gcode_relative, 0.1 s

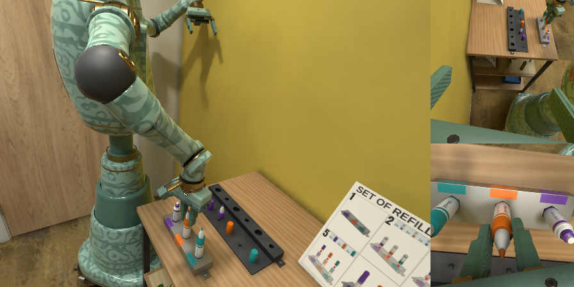R 228 -471 105, 0 0 -100, -63 78 0, 23. L 362 243 564, 16 -75 -64, -98 -18 -3, 110. Base. Camera 121 -985 636, 26 85 -46, 97 -23 12

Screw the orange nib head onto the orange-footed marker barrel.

T1 G91 G1 X0.8 Y0.4 Z-0.1 A-0.1 B0.1 C-2.2 S20.5
